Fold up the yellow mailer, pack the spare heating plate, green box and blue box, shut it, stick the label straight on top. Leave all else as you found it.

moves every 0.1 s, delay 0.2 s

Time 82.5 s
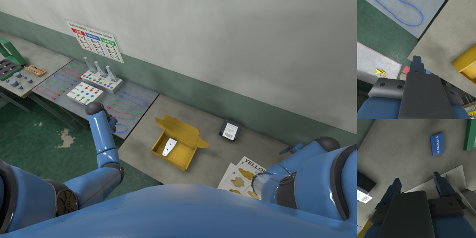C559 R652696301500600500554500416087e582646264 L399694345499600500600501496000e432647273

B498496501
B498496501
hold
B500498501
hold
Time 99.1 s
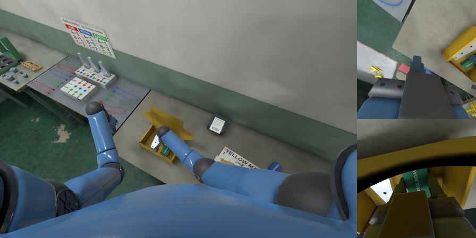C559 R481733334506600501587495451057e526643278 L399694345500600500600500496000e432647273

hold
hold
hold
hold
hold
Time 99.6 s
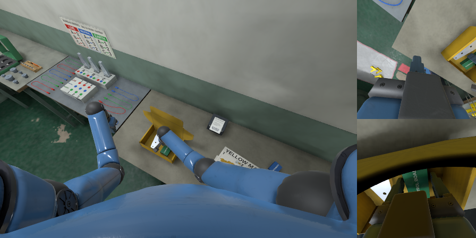C559 R481733334506600501587496451072e526643278 L399694345500600500600500496000e432647273

hold
hold
R500500499
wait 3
R500477500
R501454500500500500508
R504447498
R509451495500499500500
R523463488500497500500
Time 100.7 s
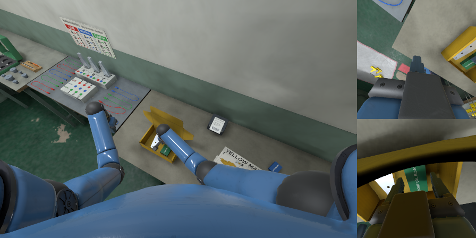C559 R482720334505600501587496451072e530646273 L399694345500600500600500496000e432647273

R538474482501496500500
R545481479501496500500
R546482478501496501500
R546482479501496501500
R546482481501495500500
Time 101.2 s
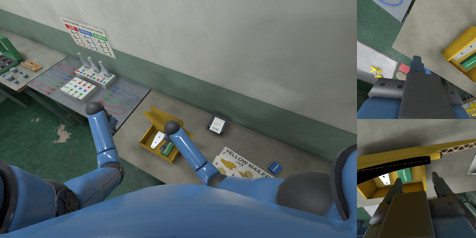C559 R498703326504600503590498457080e545652258 L399694345500600500600500496000e432647273

R547483488501493499500
R549483496500492499500
R549482505499490499500
R549483512499487499500
R550487516499488498500
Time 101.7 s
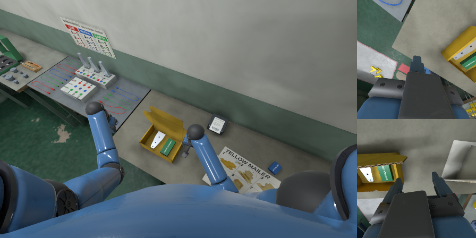C559 R524694320502600505595500468080e553652245 L399694345500600500600500496000e432647273

R550491516498492498500
R551496513498501500500
R552500509498510502500
R552504506498514503500
R552507505498515503500
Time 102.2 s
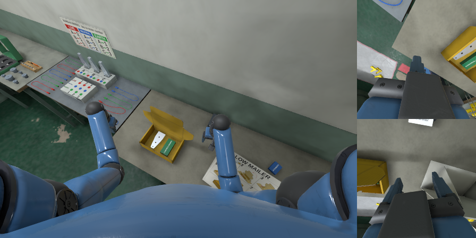C559 R551689327501600503597500478080e552652249 L399694345500600500600500496000e432647273

R553508504498515502500
R553508502498515502500
R552509499498513502500
R552511497498511502500
R551512493498509502500
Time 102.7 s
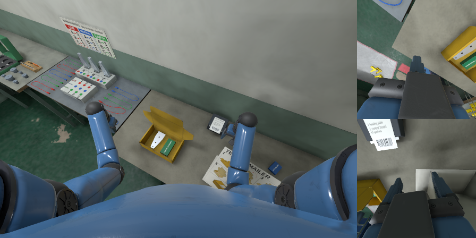C559 R579693329495600499588504452080e556652257 L399694345500600500600500496000e432647273

R551512490498507502500
R551512488498507502500
R550513487498507502500
R549514486497506502500
R549515485497506502500
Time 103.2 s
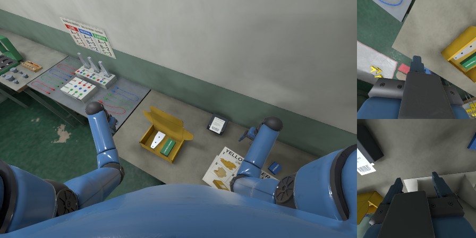C559 R606699325489599497579507439080e566650264 L399694345500600500600500496000e431647273

R548515483498506502500
R548516482498506501500
R548517482499506499500
R548517482499507497500
R547518481499507495500
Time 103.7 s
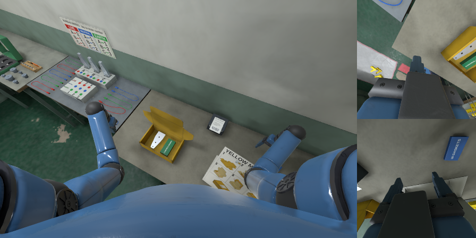C559 R632708316485599494571507430080e581645270 L399694345500600500600500496000e431647273

R547519480500507494500
R545519480500507495500
R541517481500507496500
R527511488500504497500
R511504495
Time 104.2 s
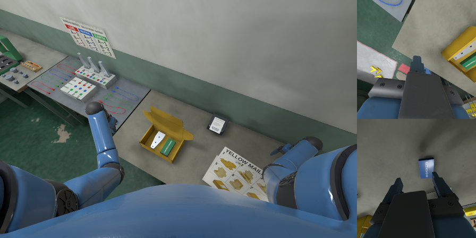C559 R657718306491599495562502421080e597637272 L399694345500600500600500496000e432647273

hold
R500499500500501499500
hold
hold
R495515496
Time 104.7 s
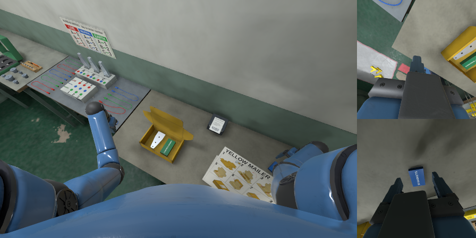C559 R662720304493600495559500420080e599636272 L399694345500600500600500496000e432647273

R490529492
R489530491
R491523493500500500465
R493515496
R497508498
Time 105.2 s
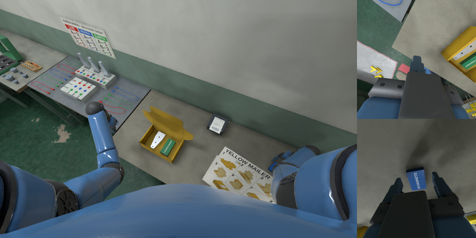C559 R658731301493600495559500420080e599636272 L399694345499600500600501496000e431647273

R499504499
hold
hold
R500500500500500500490
hold
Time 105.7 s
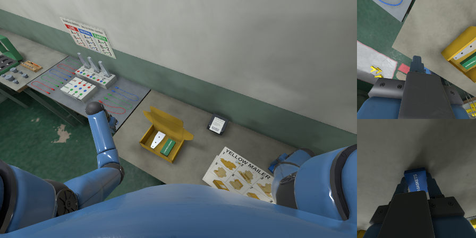C559 R657735300493600495559500420049e600635272 L399694345500600500600500496000e432647273

hold
hold
R502479507
R501460515
R487458520500498501500
R470465522500497502500
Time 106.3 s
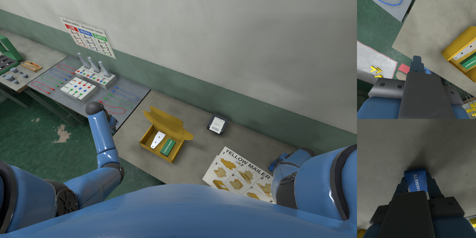C559 R657728302493600495559500420049e595638271 L399694345499600500600501496000e431647273

R461470523500497502500
R458473523500496503500
R456476522500496503500
R455478521500497503500
R454481520500497502500
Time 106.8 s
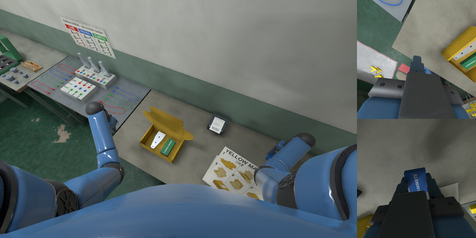C559 R640711314491599495564502423049e581645270 L399694345499600500600501496000e432647273

R452484519
R450488517500499500500
R449491516501499500500
R448494514501499500500
R448496513500499500500
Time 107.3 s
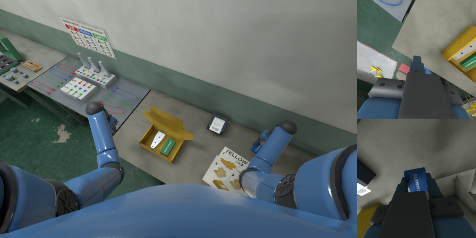C559 R614702324490599494567502426049e567649266 L399694345499600500600501496000e431647273

R448497513500499499500
R448497513501499499500
R448497512501499500500
R448496511501498500500
R448494509502496497500
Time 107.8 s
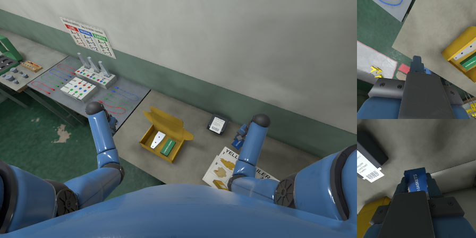C559 R586700332493600495568501427049e558651262 L399694345499600500600501496000e431647273

R449493506503493495500
R449492501504490494500
R449492496504489494500
R451494488503492496500
R453497480502496498500
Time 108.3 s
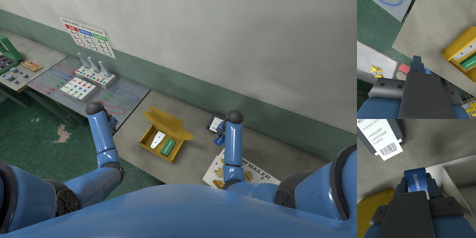C559 R558697334502600499577498436049e552652255 L399694345499600500600501496000e432647273

R454499473
R455500471501499501500
R454502474501499501500
R452504479500499501500
R449508489499498502500
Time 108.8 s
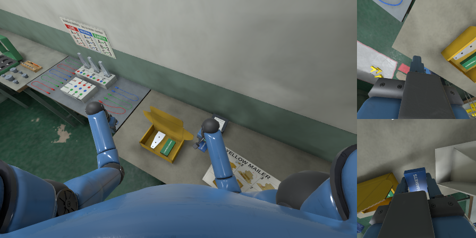C559 R533696322505600503581498441049e553652245 L399694345499600500600501496000e432647273

R448511499498497503500
R449513510496496504500
R452514519496496504500
R453515524496496504500
R455515526496496504500
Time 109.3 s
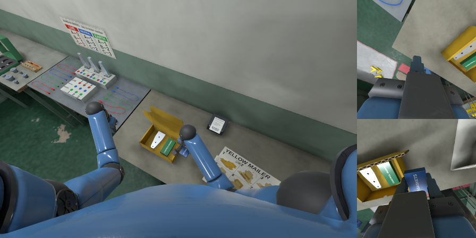C559 R506701321502600500584498445049e546652257 L399694345499600500600501496000e432647273

R456514526496496504500
R460513524497497504500
R475508516498498503500
R490502506
R498500502
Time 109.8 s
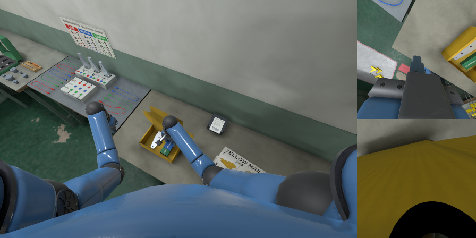C559 R483709333497600492587499451049e532646274 L399694345499600500600501496000e432647273

hold
hold
hold
R500516500
R500532501
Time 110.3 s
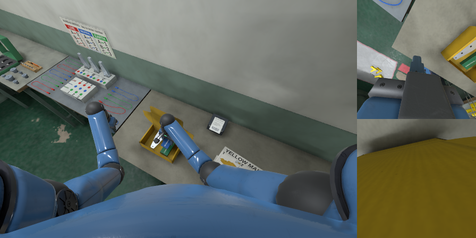C559 R482710335496600492587500451049e532646275 L399694345499600500600501496000e431647273

R501538501
R501534500
R500523500
R500512500501499500515
R500504500
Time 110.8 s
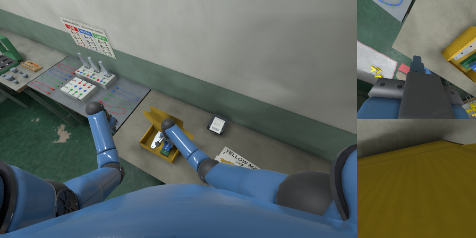C559 R482726334496600492587499451049e530644278 L399694345500600500600500496000e432647273

hold
hold
hold
hold
hold
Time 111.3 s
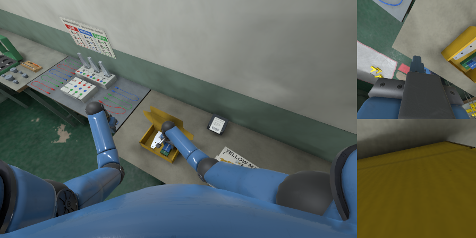C559 R482728335496600493588500452064e530644278 L399694345500600500600500496000e432647273

hold
R500481500
R500463500
R500456500502500500500
R500457500506500500481
R500460503515500500500
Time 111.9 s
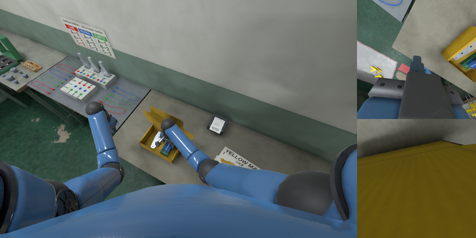C559 R482718335496600493588500452064e532646275 L399694345500600500600500496000e432647273

R500463505522500501500
R500476503516500501500
hold
hold
hold
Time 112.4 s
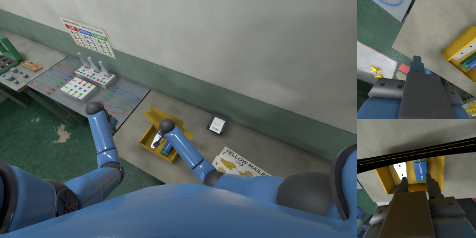C559 R482700337494598518587514453045e537649266 L399694345500600500600500496000e431647273

hold
hold
hold
hold
B499504498
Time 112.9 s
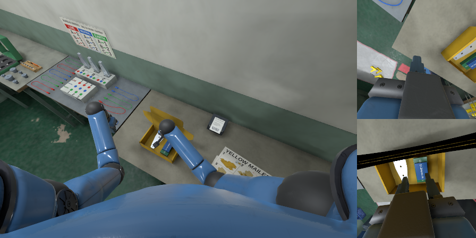C559 R482700336495598518587514453045e537649265 L399694345500600500600500496000e432647273

B498511493
B498519488
B497526484
B495532481
B495538477
